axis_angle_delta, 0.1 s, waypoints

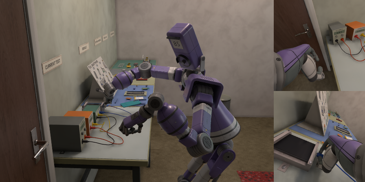R 643 -347 966, 25 -6 -97, -12 -99 3, 2, tips 15 34 106, 18 58 109, 7 45 63, -10 43 56. L 430 393 1102, 5 -28 -96, -98 -17 0, 12, tips 17 -28 107, 17 -66 107, 6 -44 74, -10 -40 66. Base. Camera 390 1533 1667, 1 -96 -29, -100 0 -2

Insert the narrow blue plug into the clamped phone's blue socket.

right position: 0.8 0.1 0.1; rotation: 0.10 -0.75 0.65 0.4; gripper: 0.0; thumb: 0.6 2.3 -1.4; index: 0.6 -2.3 -1.7; middle: 0.0 0.0 0.0; ring: 0.0 0.0 0.0
left position: 0.2 0.0 -0.1; rotation: 0.05 1.00 0.05 0.1; gripper: 1.2; thumb: 0.1 0.1 0.1; index: 0.0 -0.1 0.0; middle: 0.0 0.0 -0.1; ring: 0.0 0.0 0.0
base: 0.1 0.0 0.0
